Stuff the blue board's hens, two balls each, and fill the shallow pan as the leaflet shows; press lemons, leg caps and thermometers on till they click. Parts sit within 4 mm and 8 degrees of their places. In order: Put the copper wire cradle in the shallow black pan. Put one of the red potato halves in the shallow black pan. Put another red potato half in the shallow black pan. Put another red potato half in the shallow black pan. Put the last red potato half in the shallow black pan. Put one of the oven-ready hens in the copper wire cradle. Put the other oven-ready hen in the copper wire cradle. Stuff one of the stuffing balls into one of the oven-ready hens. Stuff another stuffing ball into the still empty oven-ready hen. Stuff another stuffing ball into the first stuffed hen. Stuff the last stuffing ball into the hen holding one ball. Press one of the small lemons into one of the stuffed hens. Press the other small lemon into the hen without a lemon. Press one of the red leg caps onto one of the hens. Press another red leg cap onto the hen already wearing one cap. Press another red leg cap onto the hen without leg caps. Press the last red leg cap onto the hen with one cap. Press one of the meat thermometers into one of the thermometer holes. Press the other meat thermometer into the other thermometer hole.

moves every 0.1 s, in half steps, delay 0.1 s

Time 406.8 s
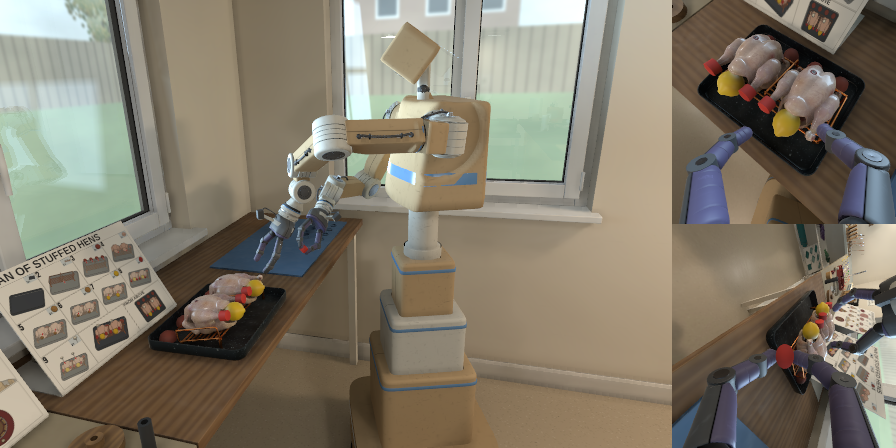C519 R472635584463556426451421465014t500485644i500515645e529608682 L445630545449583478459498591075t500546646i500455647e499540520

L502498501
hold
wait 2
B500505495
B500514486
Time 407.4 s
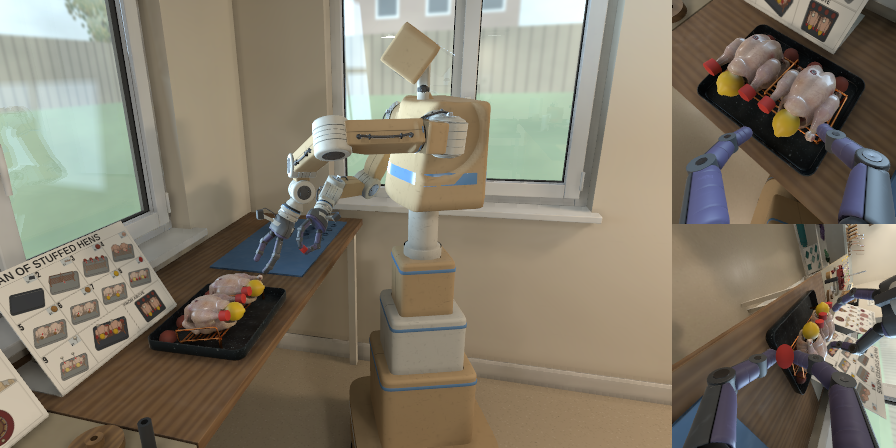C519 R472635584462556426450420465014t500485644i500515645e530608682 L445630545449583478460499591075t500546646i500455647e499540520

B501524476
B501533466
B502542457
B503550450
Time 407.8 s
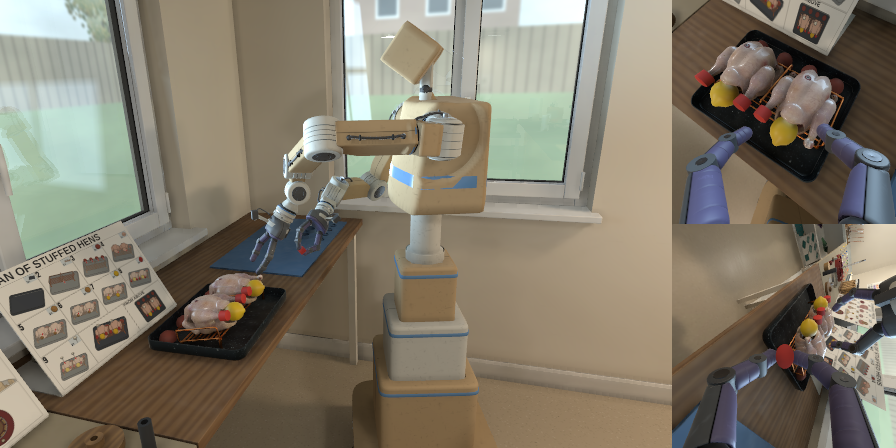C519 R471635579455556430447420470014t500485644i500515645e537608672 L440630544447583484469499595075t500546646i500455647e491540513

Rt500513495i500478490 B503557443
B503562438
B504565435
B504566433
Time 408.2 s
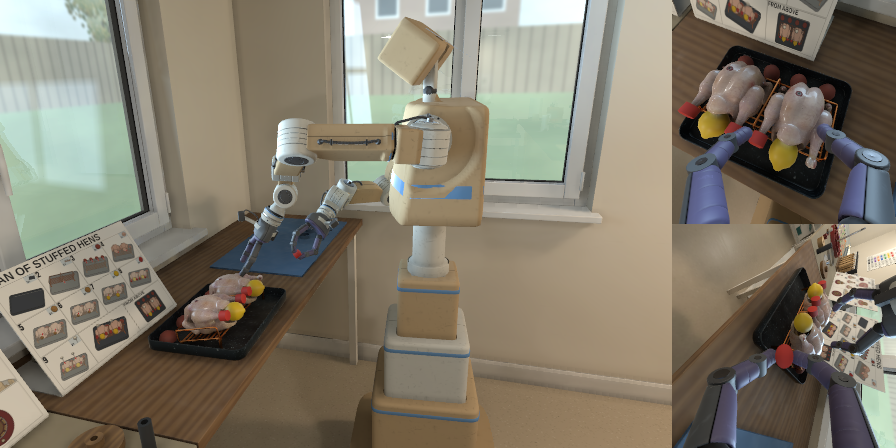C519 R467635572443556439443420480014t500485645i500515645e549608650 L430630542445583494486498599075t500546646i500455647e475540504

Rt500513495i500480491 B504568431
B505567433
Rt500512495i500482492 B504565435
B503561439
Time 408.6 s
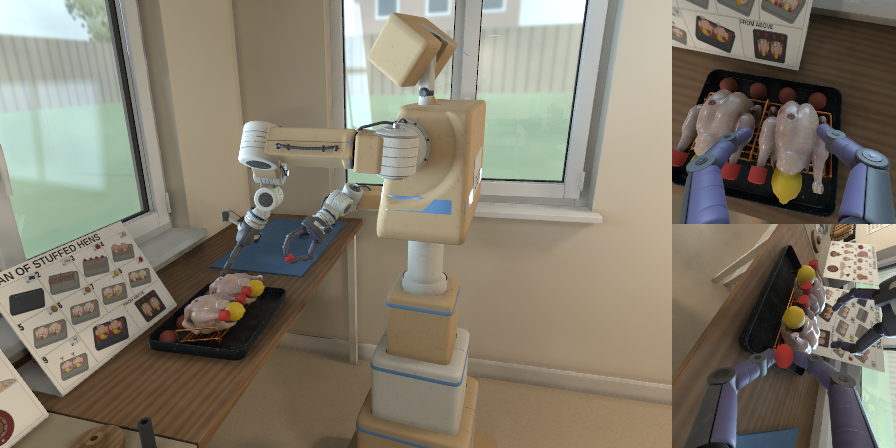C519 R461635565432556452440421493014t500485645i500515645e558608625 L419630543445583505507498600075t500546646i500455647e455540496

Ri500483492 B503554447
Rt500511495 B503547453
Ri500483493 B502538461
B501531469
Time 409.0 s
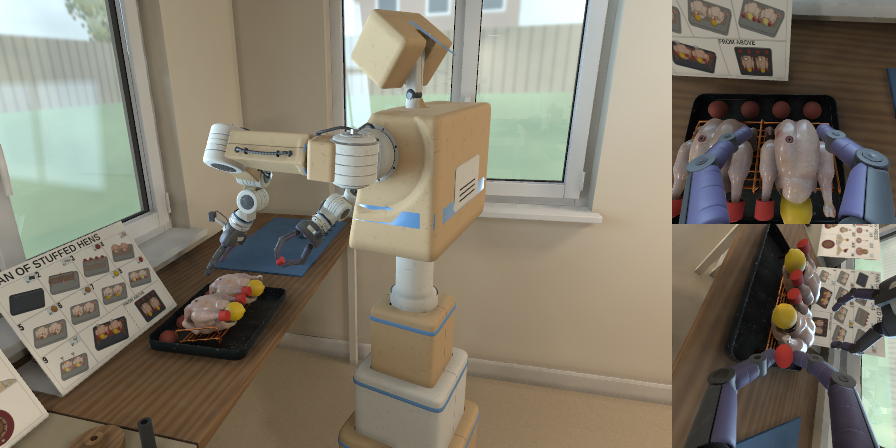C519 R456635560426556463439421501014t500484645i500515645e561608606 L411630545446583513522498598075t500546646i500455647e440540494

B500522479
Rt500513495i500482492 B500510490
hold
hold
